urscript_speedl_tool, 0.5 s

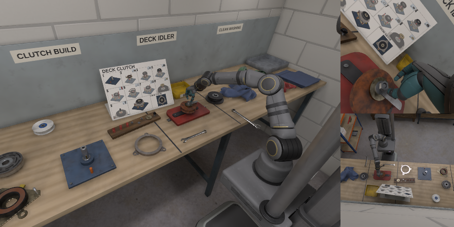R 155 643 997, 0 100 0, -55 0 84, 13, tips 12 21 104, 13 57 105, 5 36 63. Base. Camera 735, 3 61 79, 100 -5 0

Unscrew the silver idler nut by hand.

speedl(in_tool([0.012, -0.013, 0.001, 0.00, 0.00, -0.09]), a=5)
rq_move(213)
set_thumb([0.000, 0.000, 0.000])
set_index([0.000, 0.000, 0.000])
set_middle([0.000, 0.000, 0.000])
set_base([0.000, 0.000, 0.000])
